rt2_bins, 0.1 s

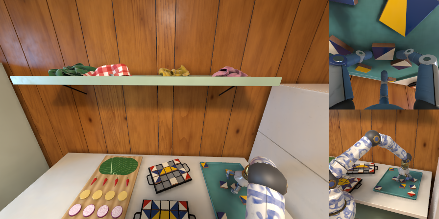R 609 -281 26, 35 16 -92, -5 99 15, 60, tips 0 -38 140, 33 19 140, -32 19 139. Base. Camera 33 154 768, 94 3 -35, 4 -100 0

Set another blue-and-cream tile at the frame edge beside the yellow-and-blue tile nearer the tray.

0 128 127 127 128 128 128 165 128 130 126 128 128 128 128 128 128 128 128 128
